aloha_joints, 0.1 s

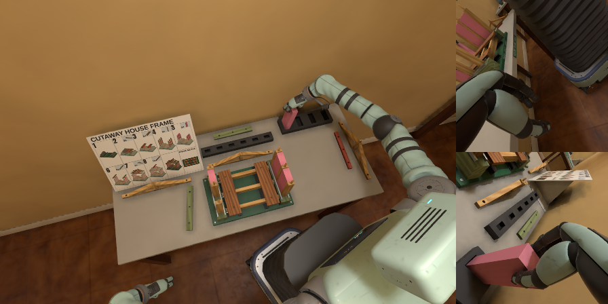R joints 52 47 -40 51 116 -71 -58, 606 -322 156, 19 -8 -98, 35 94 -1, 20, tips 14 16 106, 17 49 104, 5 49 104. L joints 12 50 10 54 124 -127 -75, 320 533 64, 0 0 -100, 3 100 0, 31, tips 13 -17 105, 18 -61 106, 4 -61 105. Torso joints 323. Base. Camera 208 296 1175, 35 -23 -91, -58 -81 -2
[0.210, 0.881, 0.177, 0.945, 2.163, -2.214, -1.314, 0.39, 0.013, -0.017, 0.105, 0.018, -0.061, 0.106, 0.004, -0.061, 0.105, 0.912, 0.821, -0.702, 0.890, 2.028, -1.237, -1.006, 0.25, 0.014, 0.016, 0.106, 0.017, 0.049, 0.104, 0.005, 0.049, 0.104, 0.323, 0.000, 0.000, 0.000]

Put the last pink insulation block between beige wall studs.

[0.209, 0.881, 0.177, 0.946, 2.163, -2.214, -1.314, 0.39, 0.013, -0.017, 0.105, 0.019, -0.062, 0.106, 0.004, -0.061, 0.105, 0.932, 0.888, -0.737, 1.040, 2.027, -1.239, -0.868, 0.07, 0.015, 0.028, 0.104, 0.017, 0.042, 0.102, 0.005, 0.045, 0.102, 0.323, 0.000, 0.000, 0.000]
